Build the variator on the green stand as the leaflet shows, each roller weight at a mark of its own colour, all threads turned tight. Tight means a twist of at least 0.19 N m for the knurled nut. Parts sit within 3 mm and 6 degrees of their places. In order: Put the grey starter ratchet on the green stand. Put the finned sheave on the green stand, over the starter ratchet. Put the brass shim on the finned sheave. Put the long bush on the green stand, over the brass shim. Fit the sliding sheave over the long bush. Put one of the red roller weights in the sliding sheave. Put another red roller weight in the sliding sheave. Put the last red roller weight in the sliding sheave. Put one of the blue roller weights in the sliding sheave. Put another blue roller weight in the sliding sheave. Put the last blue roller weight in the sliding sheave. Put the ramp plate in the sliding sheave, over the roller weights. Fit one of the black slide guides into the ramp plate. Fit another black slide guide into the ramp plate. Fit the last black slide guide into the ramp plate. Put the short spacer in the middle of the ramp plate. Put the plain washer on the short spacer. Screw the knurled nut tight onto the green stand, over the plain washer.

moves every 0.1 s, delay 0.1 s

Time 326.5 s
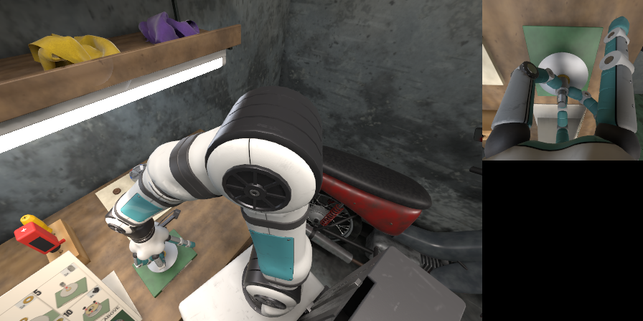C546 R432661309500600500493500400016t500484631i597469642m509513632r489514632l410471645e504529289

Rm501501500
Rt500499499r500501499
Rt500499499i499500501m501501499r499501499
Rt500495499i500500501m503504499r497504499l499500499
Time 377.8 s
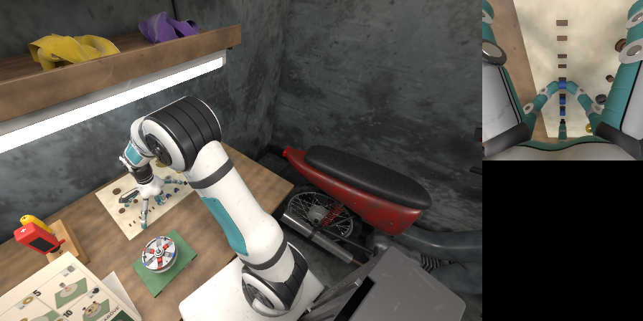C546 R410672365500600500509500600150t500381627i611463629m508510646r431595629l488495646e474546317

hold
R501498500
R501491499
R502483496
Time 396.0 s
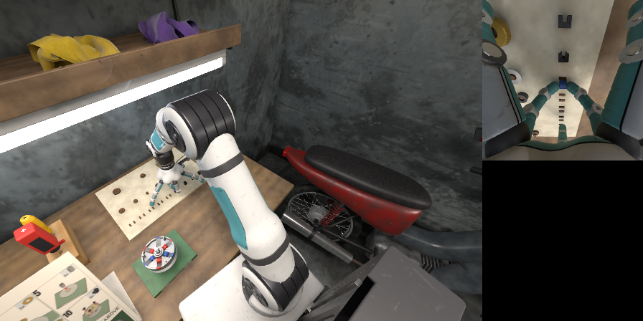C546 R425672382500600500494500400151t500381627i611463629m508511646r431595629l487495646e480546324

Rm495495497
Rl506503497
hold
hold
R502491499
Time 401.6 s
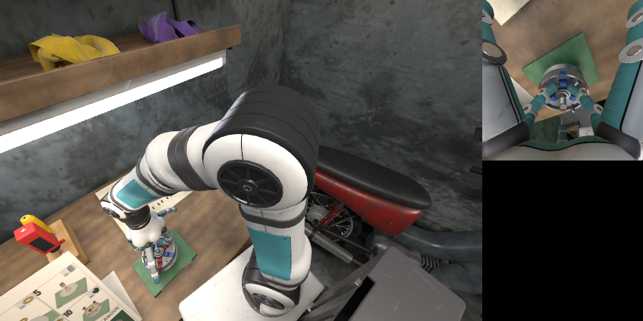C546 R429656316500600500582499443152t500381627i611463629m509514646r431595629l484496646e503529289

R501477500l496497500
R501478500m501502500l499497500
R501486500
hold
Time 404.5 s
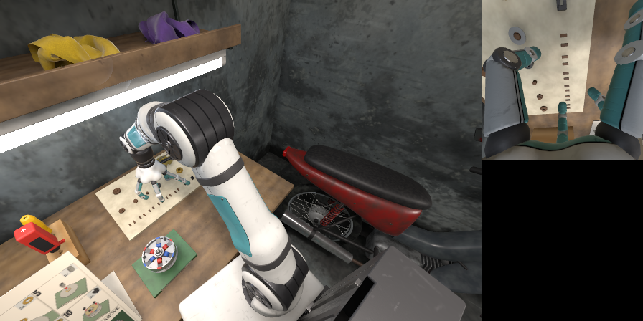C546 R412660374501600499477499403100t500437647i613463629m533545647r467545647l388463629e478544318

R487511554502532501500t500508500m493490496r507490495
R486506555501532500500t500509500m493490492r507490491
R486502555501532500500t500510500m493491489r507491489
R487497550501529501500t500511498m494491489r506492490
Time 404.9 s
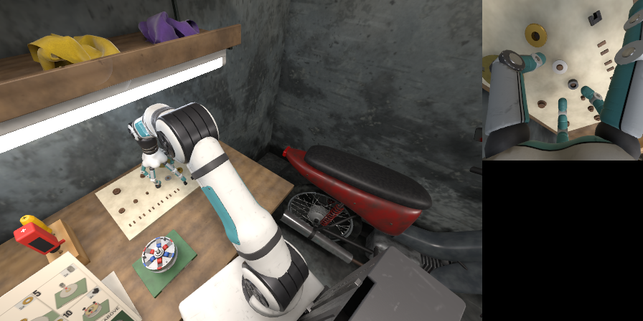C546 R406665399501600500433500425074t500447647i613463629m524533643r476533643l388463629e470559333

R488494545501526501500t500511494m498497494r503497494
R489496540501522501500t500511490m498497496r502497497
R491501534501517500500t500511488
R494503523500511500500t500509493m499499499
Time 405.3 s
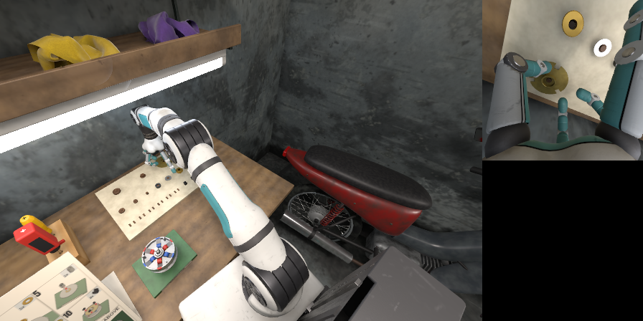C546 R400664419500600500409500458052t500461641i613463629m519526633r482526633l388463629e465577344

R498502510500505501500t500505500i498501502m497496498r503496498l502501502
R501499502501501501500t500497503i501500500m499499500r500499500l499500500
Rt500499498
Rt500501497i500500499m500499500r500499500l499500500
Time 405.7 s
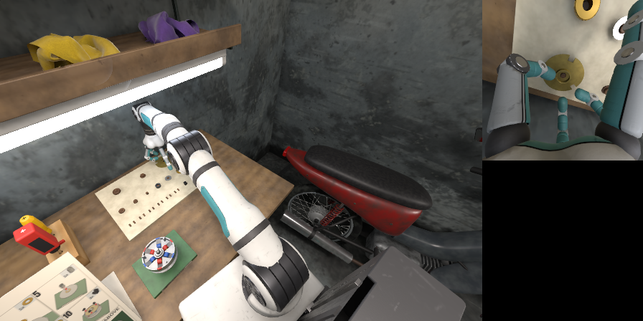C546 R399665425500600500405500468043t500468637i612464630m517523632r483523632l388464630e463586348

R501499499t500507494i497501502m497496497r503496497l504501504
Rt500503498i501500499m501501500r500501500l501500500
Ri502499498m501502501
Ri505498496
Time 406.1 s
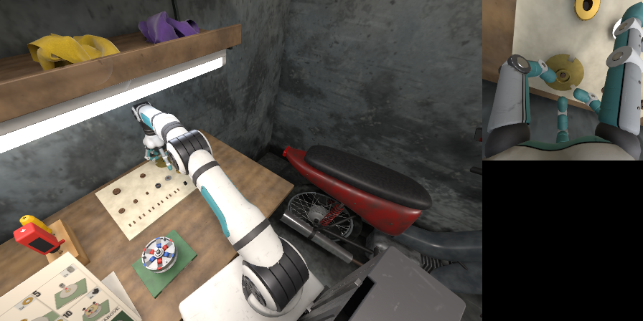C546 R398665425500600500405500468038t500471632i608465633m516521631r484521631l389464631e463586348

Rl496499496
Rl496499496
hold
hold
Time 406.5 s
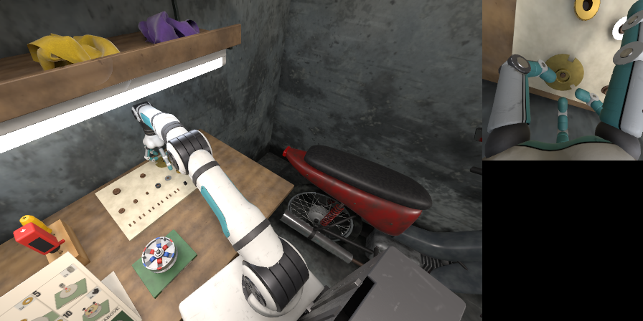C546 R398665425500600500405500468043t500470632i612463629m517524632r483524632l391465632e463586348

hold
hold
R502499499
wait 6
R501506499
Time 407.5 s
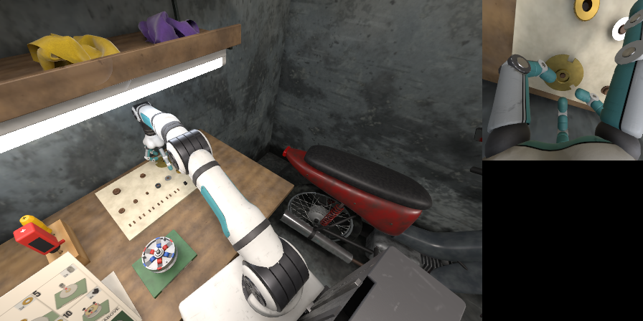C546 R398665425500600500405500468043t500470632i613463629m517524632r483524632l391465632e463586348

R501514499
R501517500
R502515500
R502513499
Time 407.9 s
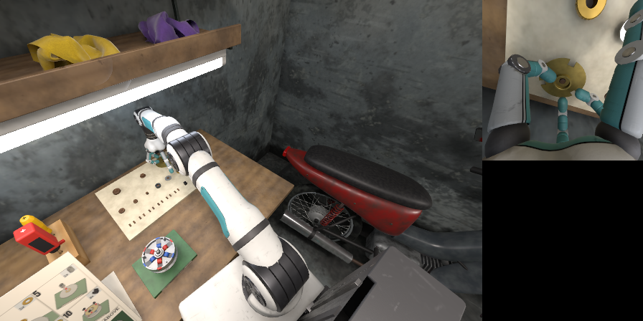C546 R398671425500600500405500468043t500470632i613463629m517524632r483524632l391465632e463587348

R501509500
R501504500
hold
R502501499
Rt500499501
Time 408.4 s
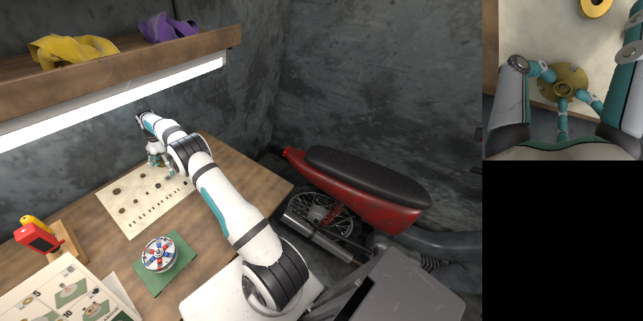C546 R398674425500600500405500468043t500471632i613463629m517524632r483524632l391465632e462589349

hold
Rt500502501m500499501r500499501
Rt500505501m497496501r503496501
Rt500509500m495493500r505493500
Rt500511500m494491500r506491500
Rt500511500m493491500r507491500
Rt500500499i499500501m500499499r500499499l497499497
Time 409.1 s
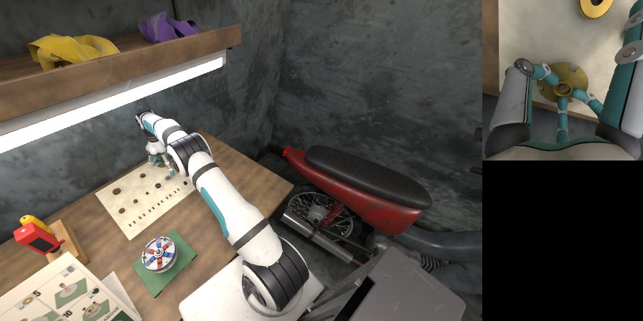C546 R398674425500600500405500468029t500478633i613463629m513518632r487518632l391465632e462589349

Rt500505493i495502505m497496494r503495494l499500499
Rt500510489i494502505m494492490r506491490l502501502
Rt500511491i494502505l505501504
Rt500512493i494502505m493491494r507491494l506502504
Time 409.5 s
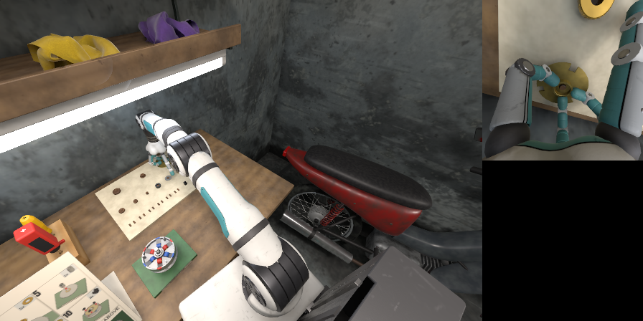C546 R398675425500600500405500468027t500479631i610464632m513517631r487517631l392465634e462589349

Ri494502505l505502504
Ri494502505l506502504
Rt500512492i494502504l507502504
R501499499l504501503
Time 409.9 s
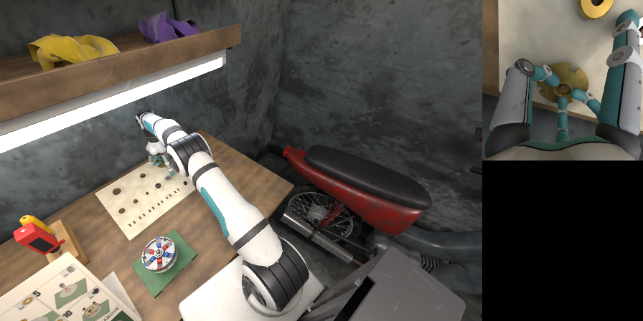C546 R398675425500600500405500468027t500479631i603467638m513518631r487517631l398467638e462589349

R501493499i497501502l505501503
R502485498i496501503l504501502
R505480492i495502503r507490493l501500500
R510481483i498501501l501500500
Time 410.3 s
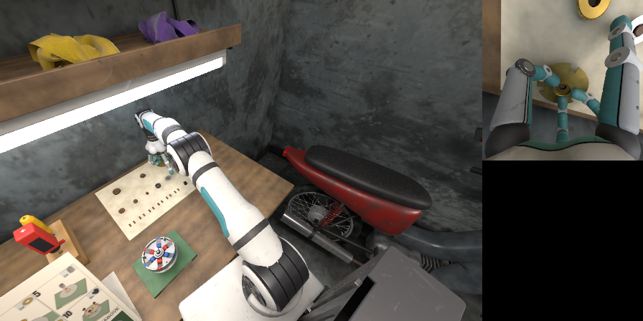C546 R399672425500600500405500468026t500479631i598468641m513518632r487517632l405469643e463587348

R514487472i502500499l502501501
R517494464i500500499l504501502
R518497459
R520495453i499500500l503501501
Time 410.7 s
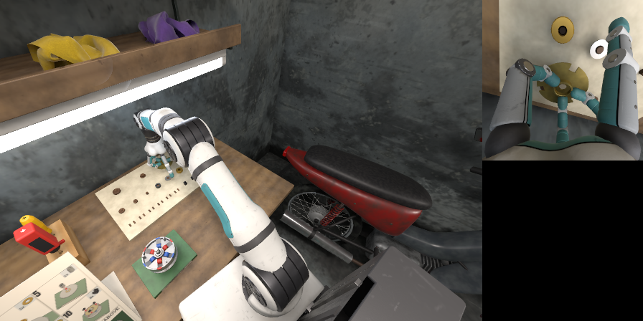C546 R404667414500600500405500468026t500479632i597469642m513518632r487517632l407470644e467570341

R521493449i496501502
R520490447i495501503l502501501
R518486447
R517483448
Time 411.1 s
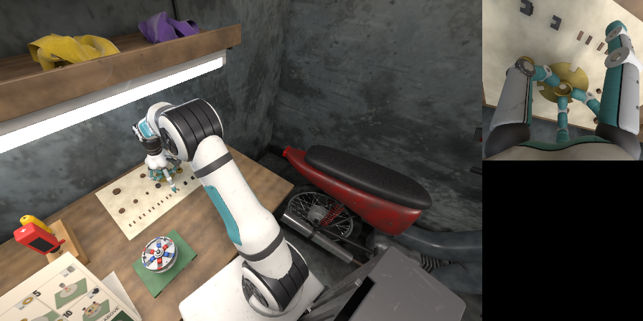C546 R412665392500600501405500468026t500479632i593470644m513518632r487517632l410471645e474552327

R516481448
R515479448
R515478449
R515479449
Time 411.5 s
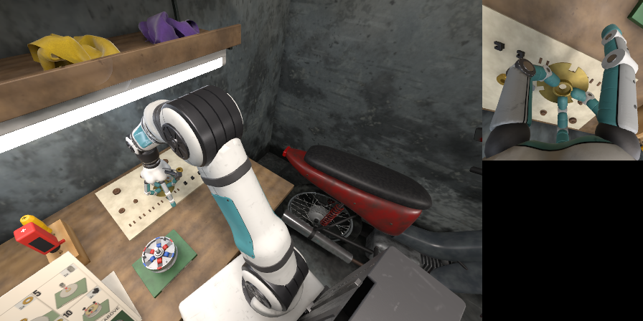C546 R419657369500600501405500468026t500479632i590471645m513518632r487517632l411471645e484539312

R514480448
R514482447
R513485446
R512489446
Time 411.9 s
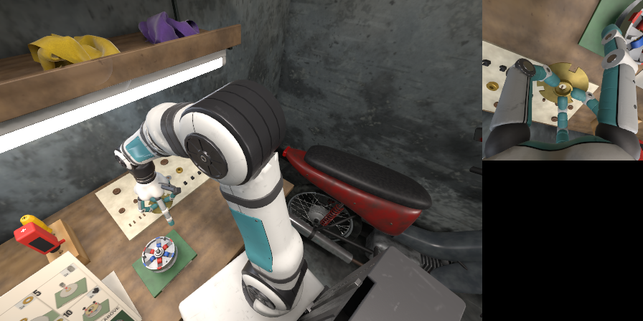C546 R425649346500600501405500468026t500479632i590471645m513518632r487517632l411471645e497531297

R511493445
R510496444
R509501449
R507507461
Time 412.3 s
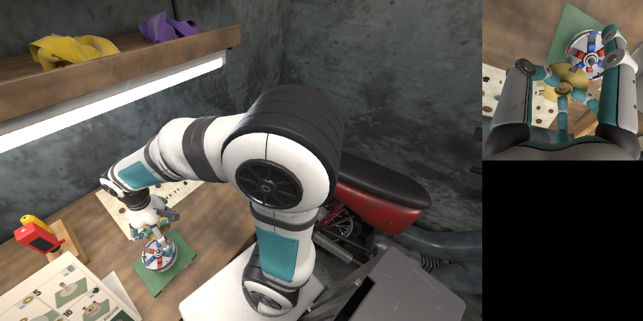C546 R429646321500600501405500468026t500479632i590471645m513518632r487517632l411471645e509529288

R504509474
R501505488499499500500
hold
hold
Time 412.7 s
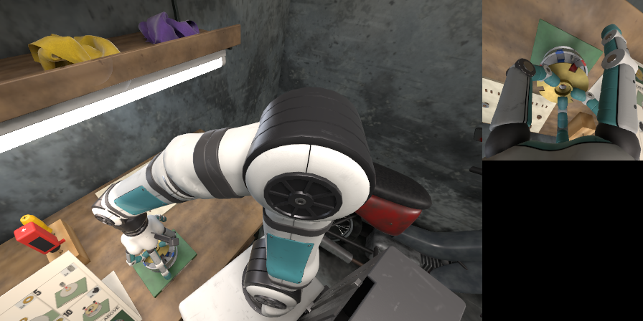C546 R431649309500600501406500467026t500479632i590471645m513518632r487517632l411471645e512529286

hold
hold
hold
R500499501
hold
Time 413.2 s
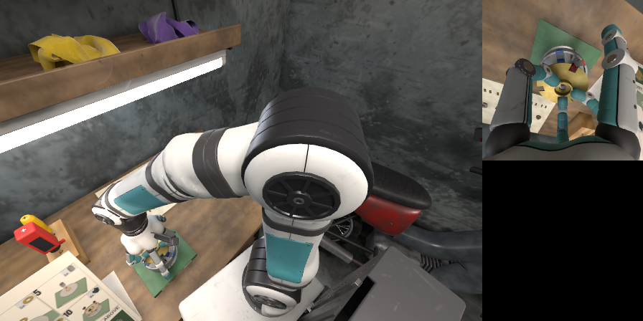C546 R431649309500600500406500467026t500479632i590471645m513518632r487517632l411471645e512529286

hold
hold
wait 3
R501503500
R502507500
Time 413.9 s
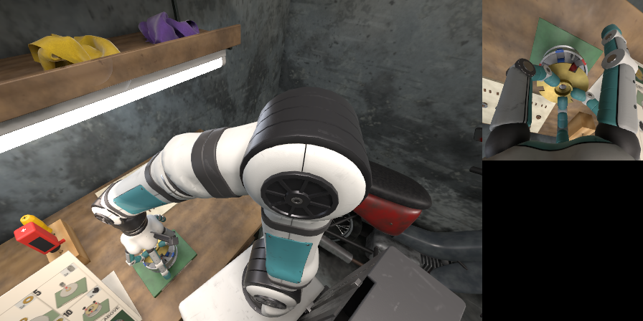C546 R431649309500600500406500467026t500479632i590471645m513518632r487517632l411471645e512529286

R502511500
R501513501
R501513501
R501512500
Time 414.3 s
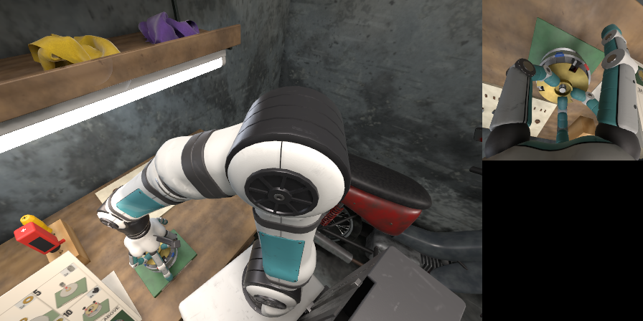C546 R431655309500600500406500467026t500479632i590471645m513518631r487517632l411471645e508529287

R501507500
hold
hold
Rt500509494i501500499m496492495r506492494
Rt500503498i501500500m498497498r502497498
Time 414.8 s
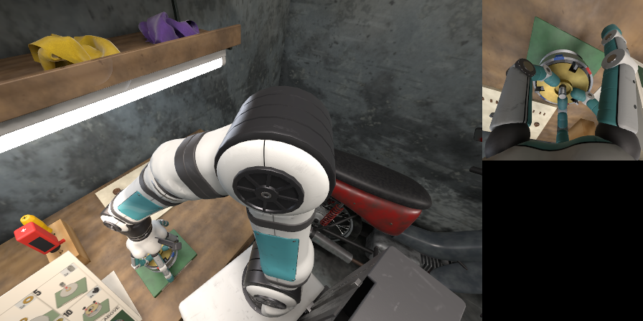C546 R431658309500600500406500467026t500479632i590471645m513518632r487517632l411471645e506529288

Rt500499500i500500501m500501500r499500500
Ri499500500m500501500r499501500
Rt500499500
R501500500i499500500m501501500r500501500
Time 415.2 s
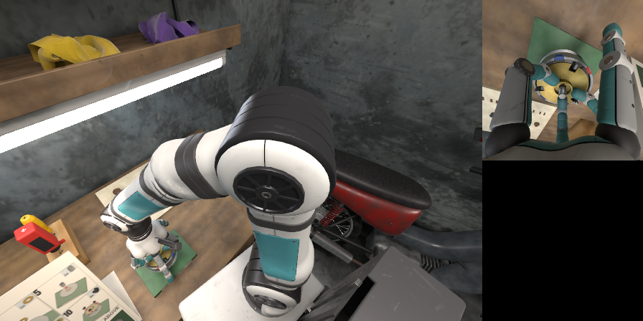C546 R431658309500600500406500467029t500478632i591470646m513519632r486518632l411471645e506529288

Rt500497500m502502500r498502500
Rt500492500i509497496m505506500r496506500l492497496
Rt500491500i513496492m505507500r495507500l487496492
Rt500492501m504505501r496507501l485495491
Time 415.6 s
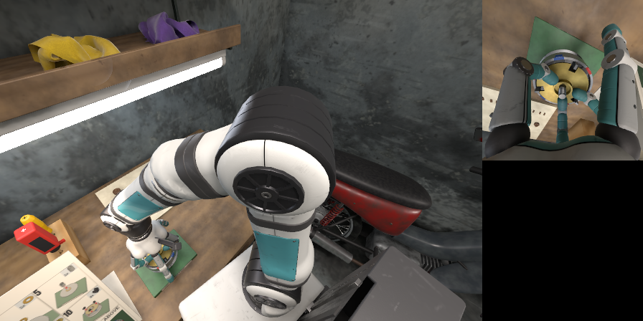C546 R431658309500600500406500467034t500475632i591470645m515520632r485520632l410471645e506529288

Rt500495501i513496490m501502501r498503501l487496491
Ri514496488m501501501l487496490
Rt500503500i512496490m499498499r502498499l493498494
Rt500507498i504499496m497496498r504495498l500500499
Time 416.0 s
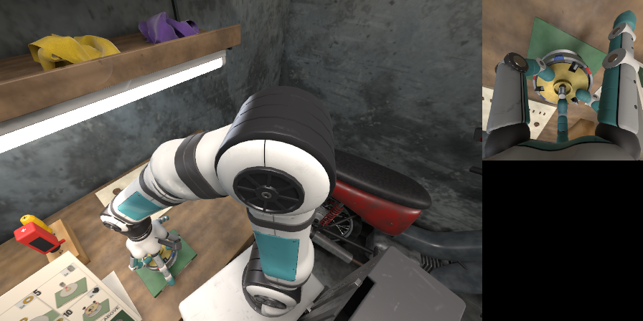C546 R431657309500600500406500467047t500467632i605466636m518525632r482525632l393465634e506529288

R501498500t500509496i498501502m495494496r505493496l505502504
R501486501i495502504m496495497r504495497l506502505
R501475504t500497502i504499497m502503502r498503502l495498496
R500474513i504498496
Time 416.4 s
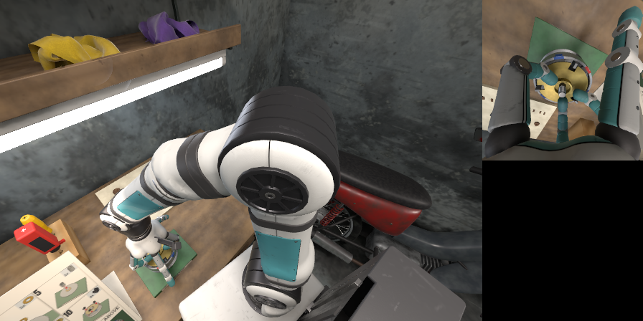C546 R431655309500600500406500467033t500475629i605466636m514520629r486520629l394466635e508529287

R498479520i507498494
R498489515i505498495
hold
hold
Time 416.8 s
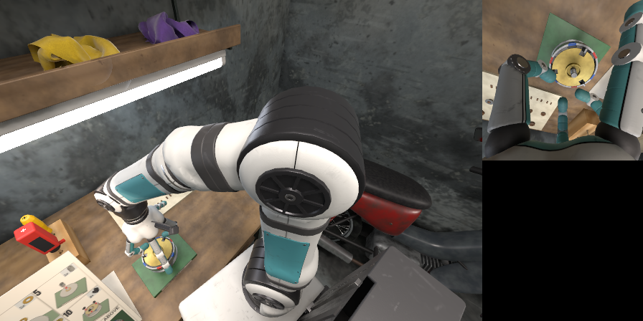C546 R430647315500600500406500467043t500470632i611464631m517524632r483524632l388463630e511529287

hold
Rm500500501
Rt500493506i497501503m504506506r496506506l503501503
Rt500477514i488504510m515520515r485521515l512504510
Rt500457516i479507515m525535516r474535516l521507515
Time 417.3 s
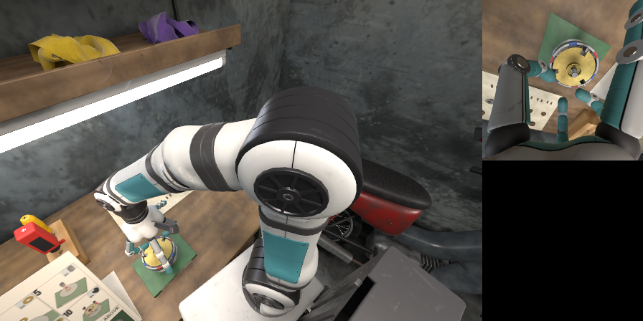C546 R430647315500600500406500467050t500467636i611464630m520527636r481527635l389464631e511529287

Rt500451508i476508514m530541508r470541508l523508514
Rt500463501m521528501r479528501l517506509
Rt500479497i491503504m512517497r488517497
Rm505507498r495507498
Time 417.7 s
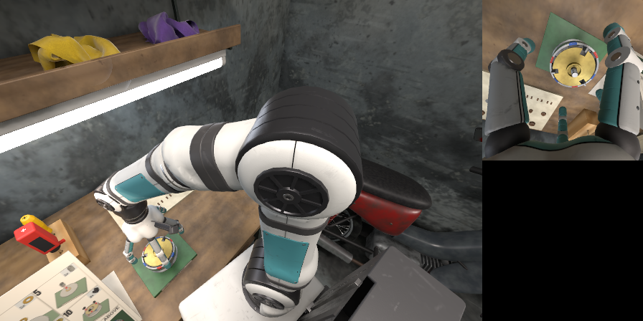C546 R430647315500600500406500467152t500415648i587471645m549568648r451568648l412472646e511529287

hold
hold
Rt500493496i508498496m501501498r495507496l499500498
Rt500481489i512496493m494491503r493509494l510503503
